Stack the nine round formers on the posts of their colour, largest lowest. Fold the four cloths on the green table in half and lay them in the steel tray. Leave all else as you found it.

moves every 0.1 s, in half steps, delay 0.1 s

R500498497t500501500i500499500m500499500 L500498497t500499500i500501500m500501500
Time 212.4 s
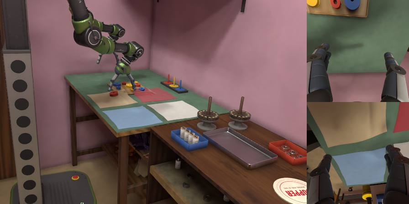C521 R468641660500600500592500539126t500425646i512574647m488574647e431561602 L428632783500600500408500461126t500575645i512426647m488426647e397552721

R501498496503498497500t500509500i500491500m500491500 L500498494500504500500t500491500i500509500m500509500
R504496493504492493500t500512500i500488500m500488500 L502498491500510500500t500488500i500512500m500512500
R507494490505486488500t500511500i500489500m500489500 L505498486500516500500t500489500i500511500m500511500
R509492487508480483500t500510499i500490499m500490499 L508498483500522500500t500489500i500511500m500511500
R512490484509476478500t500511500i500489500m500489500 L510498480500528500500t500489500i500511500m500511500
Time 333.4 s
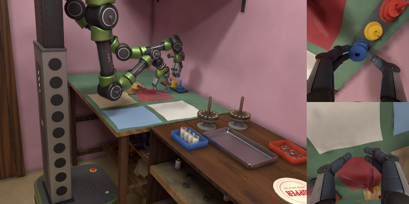C521 R525648680500600500406500465030t500476645i512523646m488523647e455630616 L552638749499600500551501586035t500527645i512475646m488474647e461598717

R513494474500502500500 L527510500
R511494475 L516514501
R510496480499502499500 L506516500
R505496486 L503512500
R501498493 L499508499
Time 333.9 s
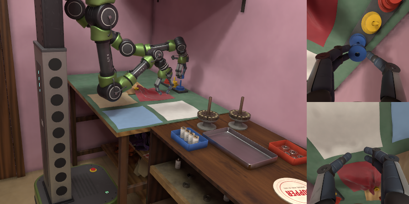C521 R528647674500600500406500466030t500476645i512523646m488523647e455630615 L560641749500600500551500586035t500527645i512475646m488474647e466592717

hold
R499500499
L497498500
hold
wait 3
L496498502
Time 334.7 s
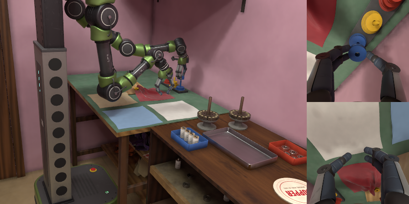C521 R529647673500600500406500467030t500476645i512523646m488523647e455630615 L560642749500600500551500586035t500527645i512475646m488474647e466592717

hold
hold
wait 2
L499500499
L497504497
L497506497
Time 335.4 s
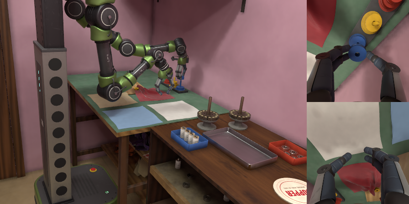C521 R529647673500600500406500467030t500476645i512523646m488523647e455630615 L560642749500600500551500586035t500527645i512475646m488474647e466592717

L497508497
L499508499
L499508499
L497508500
L497510500
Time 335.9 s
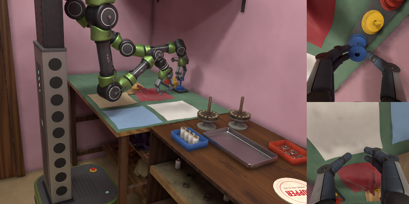C521 R529647673500600500406500467030t500476645i512523646m488523647e455630615 L560644749500600500551500586035t500527645i512475646m488474647e466592717

L497510500
L497510500
L497510500
L497512500
L497512500
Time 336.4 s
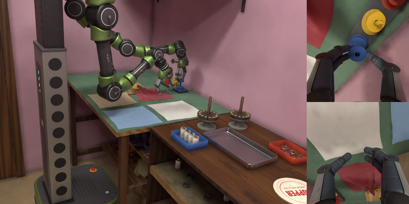C521 R529647673500600500406500467030t500476645i512523646m488523647e455630615 L560647749500600500551500586035t500527645i512475646m488474647e466592717

L497510500
L499510499
L497512497
L497512497
L497512500
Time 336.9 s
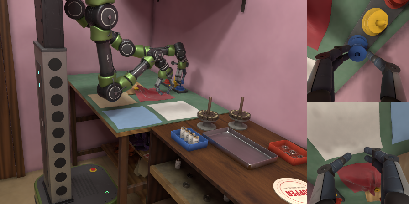C521 R529647673500600500406500467030t500476645i512523646m488523647e455630615 L560650749500600500551500586035t500527645i512475646m488474647e466592717

L497512500
L497512500
L497512500
L497510500
L497510500
